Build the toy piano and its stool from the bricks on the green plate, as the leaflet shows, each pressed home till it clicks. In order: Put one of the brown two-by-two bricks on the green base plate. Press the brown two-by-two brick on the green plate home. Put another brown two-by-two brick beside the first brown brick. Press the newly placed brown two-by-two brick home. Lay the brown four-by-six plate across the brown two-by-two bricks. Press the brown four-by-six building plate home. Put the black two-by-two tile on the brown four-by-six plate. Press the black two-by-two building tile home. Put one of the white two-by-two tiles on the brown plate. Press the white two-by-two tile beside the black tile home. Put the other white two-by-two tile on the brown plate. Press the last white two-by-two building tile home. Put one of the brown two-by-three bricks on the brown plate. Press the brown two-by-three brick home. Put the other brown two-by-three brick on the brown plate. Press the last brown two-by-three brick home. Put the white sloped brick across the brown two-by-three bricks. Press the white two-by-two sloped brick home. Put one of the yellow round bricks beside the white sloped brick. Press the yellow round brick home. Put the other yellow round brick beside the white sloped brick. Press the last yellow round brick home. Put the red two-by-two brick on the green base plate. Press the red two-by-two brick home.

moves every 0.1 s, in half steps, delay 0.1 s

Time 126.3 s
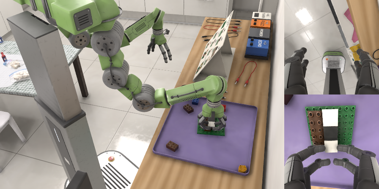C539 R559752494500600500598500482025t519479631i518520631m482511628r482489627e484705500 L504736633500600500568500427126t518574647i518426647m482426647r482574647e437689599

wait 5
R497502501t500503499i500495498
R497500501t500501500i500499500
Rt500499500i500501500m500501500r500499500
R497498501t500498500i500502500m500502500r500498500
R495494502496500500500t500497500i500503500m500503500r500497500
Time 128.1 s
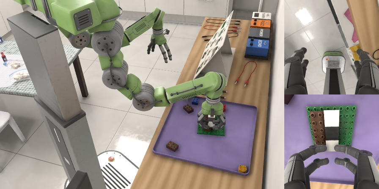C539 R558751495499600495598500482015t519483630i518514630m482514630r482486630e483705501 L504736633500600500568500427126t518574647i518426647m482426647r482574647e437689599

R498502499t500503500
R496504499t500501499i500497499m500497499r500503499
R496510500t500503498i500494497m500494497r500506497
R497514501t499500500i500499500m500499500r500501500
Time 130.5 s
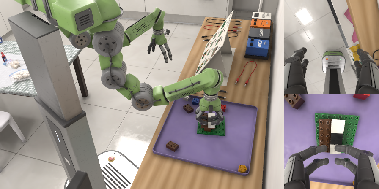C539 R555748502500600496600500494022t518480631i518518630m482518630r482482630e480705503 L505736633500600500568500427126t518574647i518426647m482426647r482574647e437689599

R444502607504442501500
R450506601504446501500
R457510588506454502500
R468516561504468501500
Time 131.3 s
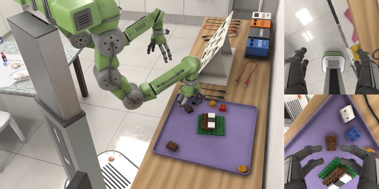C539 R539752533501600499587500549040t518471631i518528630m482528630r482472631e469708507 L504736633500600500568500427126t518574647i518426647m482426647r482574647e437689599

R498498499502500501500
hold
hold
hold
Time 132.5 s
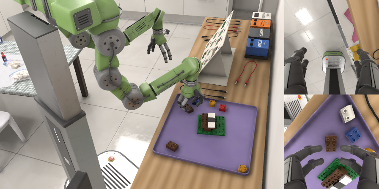C539 R539753533500600500587500550040t518471631i518528630m482528630r482472631e469708507 L504736633500600500568500427126t518574647i518426647m482426647r482574647e437689599

R496532499t500505500i500497500m500497500r500503500
R498528499t500510500i500492500m500492500r500508500
R498520499t500507500i500494500m500494500r500506500
R498510499t500501499i500497499m500497499r500503499
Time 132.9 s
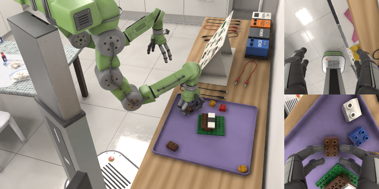C539 R539760532500600500587500550030t518478631i518524631m482524631r482476631e468709507 L504736633500600500568500427126t518574647i518426647m482426647r482574647e437689599

Rt500501498i500495498m500496498r500504498
hold
Rt500504498i500495498m500496498r500504498
Rt500504499i500494498m500497499r500504499
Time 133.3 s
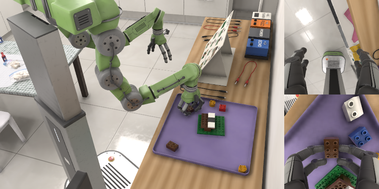C539 R539761532500600500587500550028t518478630i518522630m482519629r482481629e467710507 L504736633500600500568500427126t518574647i518426647m482426647r482574647e437689599

Rt500505499m500497499
hold
R498494499i500494498m500498500
R498488499i500493498r500501500
R498472499
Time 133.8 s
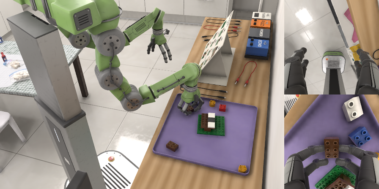C539 R539760532500600500587500550027t518479630i518522630m482516628r482484628e467710507 L504736633500600500568500427126t518574647i518426647m482426647r482574647e437689599

R499456497500504500500
R509448478500520500500
R523452457500538500500
R537468437500556500500
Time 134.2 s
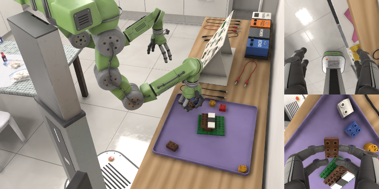C539 R541751529501600500592499540027t518479631i518522630m482516628r482485628e469708507 L504736633500600500568500427126t518574647i518426647m482426647r482574647e437689599

R544484425500568500500
R541496428500564500500
R532502439498552499500
R520508459498536499500
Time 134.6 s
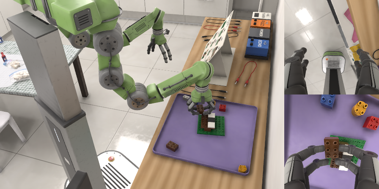C539 R550748514500600501600500495027t518479631i518522630m482516628r482485628e476707505 L504736633500600500568500427126t518574647i518426647m482426647r482574647e437689599

R511512476498522499500
R503508493
hold
hold
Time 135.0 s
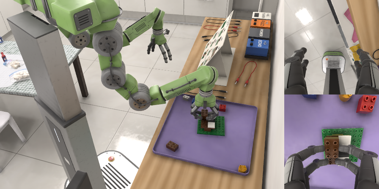C539 R553750510500600500598500481027t518479631i518522630m482516628r482485628e478707504 L504736633500600500568500427126t518574647i518426647m482426647r482574647e437689599

hold
R498498499
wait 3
R497500501
R500502500
hold
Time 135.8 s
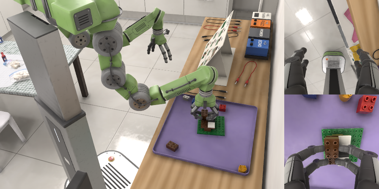C539 R553751510500600500598500482027t518479631i518522630m482516628r482485628e478707504 L504736633500600500568500427126t518574647i518426647m482426647r482574647e437689599

hold
R498500499
R498502499
R498502499
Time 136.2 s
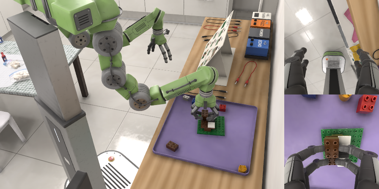C539 R553751510500600499598500482027t518479631i518522630m482516628r482485628e478707504 L504736633500600500568500427126t518574647i518426647m482426647r482574647e437689599

R497502501
hold
hold
hold
hold
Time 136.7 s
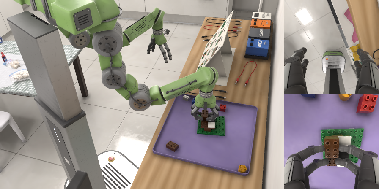C539 R553752510500600500598500482027t518479630i518522630m482516628r482485628e478708504 L504736633500600500568500427126t518574647i518426647m482426647r482574647e437689599

hold
Rt500502499i500496499
R498498499t500499500i500499500
R498496499i500501500m500501500r500499500
R497494501t500498500i500502500m500502500r500498500
R499486508t500498500i500502500m500503500r500497500
R502476518t500497500i500503500m500504500r500496500
R503474520t500495500i500505500m500508501r500491501
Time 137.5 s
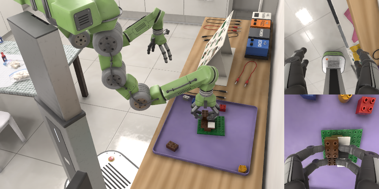C539 R554750511500600500598500482032t518476631i518524631m482518628r482483628e479707504 L504736633500600500568500427126t518574647i518426647m482426647r482574647e437689599

R501476520502500501500t500506500i500497500m500500503r500500503
R499484513t500509500i500490500m500495502r500504502
R499496504t500513500i500488500m500490502r500510502
Rt500505500i500489500m500495500r500505500
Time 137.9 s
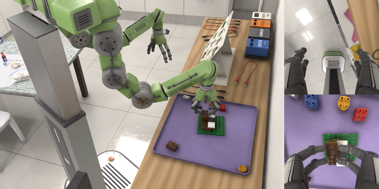C539 R554746514500600500598500481024t518481631i518521631m482518630r482481630e481706505 L504736633500600500568500427126t518574647i518426647m482426647r482574647e437689599

R498500499i500495500m500495500r500505500
Rt500501500i500496500
R497500501m500498500
R497502501t500501500i500499500
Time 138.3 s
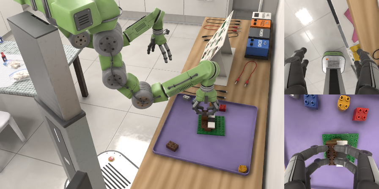C539 R554747514500600500598500481012t518485631i518513631m482512631r482487631e481706505 L504736633500600500568500427126t518574647i518426647m482426647r482574647e437689599

R498502499t500501499i500496498m500496498r500504498
R498508499t500502500i500499500m500499500r500501500
R498514499t500502499i500497499m500497499r500503499
R498516499t500501501i500501501m500502501r500498501
